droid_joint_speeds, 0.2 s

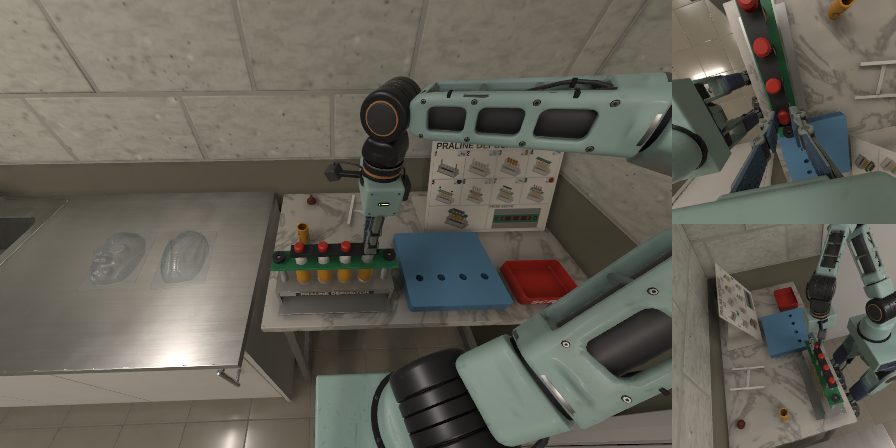R joints 76 45 114 127 -41 79 -33, 333 47 228, 0 0 -100, 100 0 0, 21. Torso joints 411. Base. Camera 0 133 646, 68 -2 -74, -3 -100 0

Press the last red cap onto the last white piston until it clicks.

[0.01, 0.01, 0.01, 0.00, 0.00, 0.00, 0.00, 0.75, 0.002, 0.000, 0.000, 0.00]
